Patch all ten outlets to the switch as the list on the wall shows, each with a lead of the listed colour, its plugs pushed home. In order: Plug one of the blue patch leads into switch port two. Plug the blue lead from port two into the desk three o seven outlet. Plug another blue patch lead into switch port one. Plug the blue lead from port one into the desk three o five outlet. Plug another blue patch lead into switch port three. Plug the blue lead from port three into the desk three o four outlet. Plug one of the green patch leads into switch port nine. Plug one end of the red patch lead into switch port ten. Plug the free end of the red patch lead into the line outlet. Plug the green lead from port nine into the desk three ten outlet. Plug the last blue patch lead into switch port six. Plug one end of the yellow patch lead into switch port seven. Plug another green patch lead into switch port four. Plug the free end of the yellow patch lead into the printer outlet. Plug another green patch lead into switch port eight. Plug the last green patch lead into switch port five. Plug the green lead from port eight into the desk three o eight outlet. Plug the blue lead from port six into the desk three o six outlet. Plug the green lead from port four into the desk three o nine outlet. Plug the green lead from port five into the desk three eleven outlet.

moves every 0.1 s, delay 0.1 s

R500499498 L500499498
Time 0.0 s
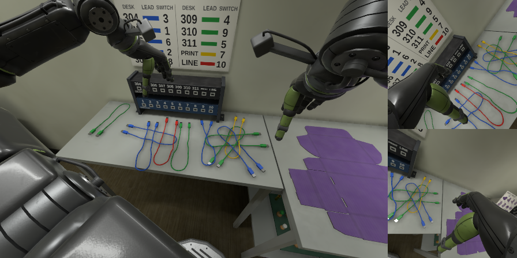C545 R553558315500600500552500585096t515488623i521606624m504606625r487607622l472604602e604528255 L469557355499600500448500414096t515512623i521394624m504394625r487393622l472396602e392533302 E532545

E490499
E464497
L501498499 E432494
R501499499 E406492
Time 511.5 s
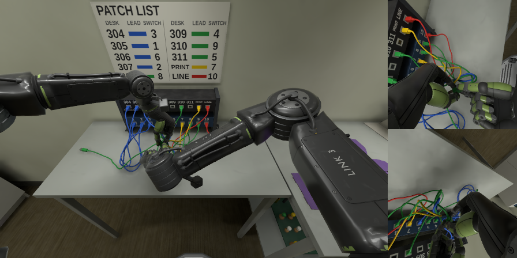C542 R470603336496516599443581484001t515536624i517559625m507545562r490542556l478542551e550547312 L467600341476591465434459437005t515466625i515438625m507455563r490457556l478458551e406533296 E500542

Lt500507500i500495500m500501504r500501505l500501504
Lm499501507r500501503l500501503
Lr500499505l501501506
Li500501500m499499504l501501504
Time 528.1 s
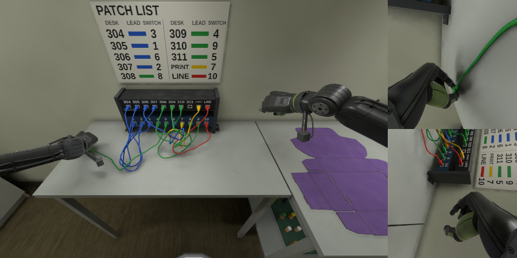C542 R575586371532570564410500544015t515526624i515568625m506544574r490540566l479539559e625556270 L367629360431571515479500402001t515464624i516441626m506456566r491459558l479461553e374557266 E500542

L532458499500510500500t501489497i502513496m500500497r499499499
L537463501500511500500t502486496i503515495m500499498r499499499
L538466501500511500500t502484495i503517494l500499499
L538466501500512500500t501485495i502515494r500499499
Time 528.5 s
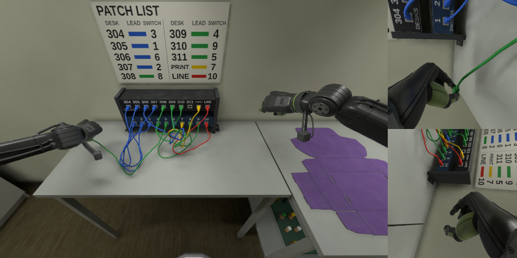C542 R575586371532570564410500544015t515526624i515568625m506544574r490540566l479539559e625556270 L382613361434571526463500407001t515464625i517441626m506455563r490458557l478459551e372552263 E500542

L537466501500512500500t501491497i500510496
L538466501500511500500r500499499l500499500
L538466500500511500500i502510497
L538466501499511500500t502490497
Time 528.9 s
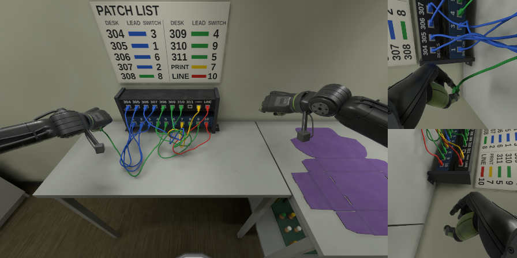C542 R575586371532570564410500544015t515526624i515568625m506544574r490540566l479539559e625556270 L400598363440571537447500415002t515465625i516441626m506455563r490457556l478458551e373547264 E500542

L538467501499511500500
L540471501500512499500
L544480501500513499500e510485513
L546488501500514500500
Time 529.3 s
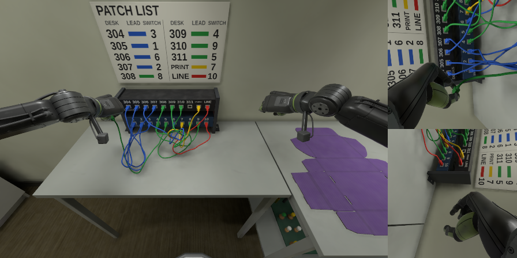C542 R575586371532570564410500544015t515526624i515568625m506544574r490540566l479539559e625556270 L418586364448571547432500426002t515465625i516441626m506455563r490457556l478458551e377541269 E500542

L548494502500515500500
L549497502499515499500
L548498502499515499500
L548499501500515499500e518492520
